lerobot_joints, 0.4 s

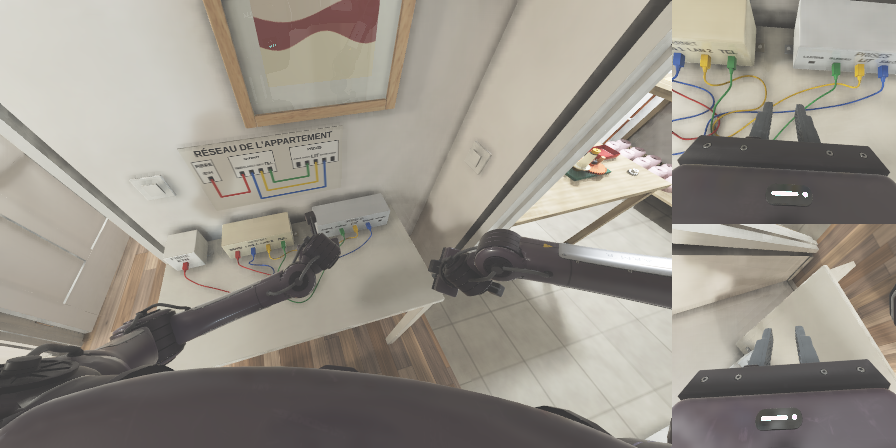R joints 91 63 -122 123 -49 -44 -114, 448 -265 145, 49 -12 -87, -83 25 -50, 30. L joints 22 28 -61 109 29 -87 51, 493 97 136, 53 18 -83, 31 -95 0, 30. Torso joints 855. Base. Head 5 52. Camera 130 5 739, 61 5 -79, 9 -100 0
{"right_j1.pos": 91.2, "right_j2.pos": 62.7, "right_j3.pos": -122.3, "right_j4.pos": 123.0, "right_j5.pos": -49.1, "right_j6.pos": -43.9, "right_j7.pos": -114.3, "right_grip.pos": 27, "left_j1.pos": 21.6, "left_j2.pos": 28.3, "left_j3.pos": -61.3, "left_j4.pos": 108.6, "left_j5.pos": 28.7, "left_j6.pos": -87.2, "left_j7.pos": 51.2, "left_grip.pos": 27, "t1.pos": 855.3, "forward.pos": 0.0, "left.pos": 0.0, "turn_left.pos": 0.0, "pan.pos": 5.0, "tilt.pos": 52.0}

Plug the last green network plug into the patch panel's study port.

{"done": true}
